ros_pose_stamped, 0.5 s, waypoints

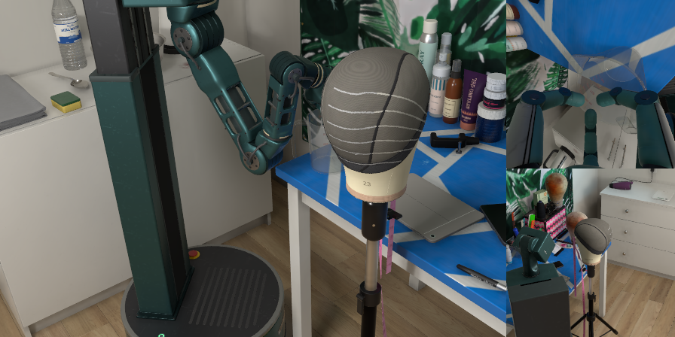R 407 17 152, 13 48 -87, -85 -40 -35, 20, tips 0 -19 136, 16 9 136, -16 9 136. Camera 480 -1400 833, -17 84 -51, 98 16 -6
pose: {position: {x: 0.4075, y: 0.0171, z: 0.1522}, orientation: {x: -0.833, y: 0.488, z: 0.068, w: 0.251}}
gripper: {position: 0.0203}
thumb: {thumb_x: 0.0000, thumb_y: -0.0188, thumb_z: 0.1361}
index: {index_x: 0.0159, index_y: 0.0092, index_z: 0.1365}
middle: {middle_x: -0.0158, middle_y: 0.0091, middle_z: 0.1362}

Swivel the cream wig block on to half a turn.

pose: {position: {x: 0.4083, y: 0.0158, z: 0.1691}, orientation: {x: -0.825, y: 0.489, z: 0.077, w: 0.273}}
gripper: {position: 0.0452}
thumb: {thumb_x: 0.0000, thumb_y: -0.0319, thumb_z: 0.1381}
index: {index_x: 0.0285, index_y: 0.0165, index_z: 0.1385}
middle: {middle_x: -0.0283, middle_y: 0.0164, middle_z: 0.1382}
